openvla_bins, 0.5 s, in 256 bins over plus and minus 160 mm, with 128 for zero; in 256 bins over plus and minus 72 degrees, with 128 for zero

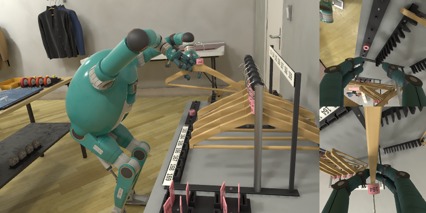R 152 -185 1363, 74 62 -25, 55 -36 75, 6, tips 0 -12 145, 12 11 147, -12 10 146. L 190 -169 1582, 11 97 -24, 99 -11 2, 41, tips 0 30 146, 12 -29 147, -12 -29 147. Base. Camera 547, -10 -94 -33

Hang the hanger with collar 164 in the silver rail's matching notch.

165 168 49 126 116 124 0 128 128 128 128 128 128 128 128 128 121 191 104 129 129 128 83 128 128 128 128 128 128 128 128 128 128 128 128
